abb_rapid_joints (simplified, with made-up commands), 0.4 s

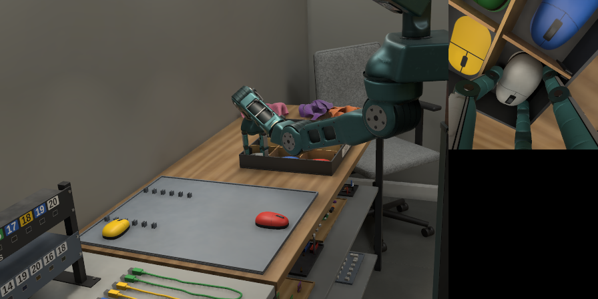R joints 50 62 52 -38 -88 -129, 417 -522 37, -4 -8 -100, 32 94 -9, 64, tips 0 -41 160, 34 20 164, -35 20 164. Torso joints 482. Base. Camera 346 1328 701, 10 -94 -32, -99 -8 -7
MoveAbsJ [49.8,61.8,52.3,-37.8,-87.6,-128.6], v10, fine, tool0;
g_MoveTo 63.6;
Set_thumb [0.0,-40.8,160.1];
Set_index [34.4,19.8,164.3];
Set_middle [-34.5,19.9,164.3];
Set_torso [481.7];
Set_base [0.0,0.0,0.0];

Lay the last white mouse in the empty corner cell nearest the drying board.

MoveAbsJ [49.8,61.8,52.4,-37.8,-87.7,-128.7], v10, fine, tool0;
g_MoveTo 60.9;
Set_thumb [0.0,-42.8,159.0];
Set_index [32.6,18.4,164.3];
Set_middle [-32.2,17.7,164.3];
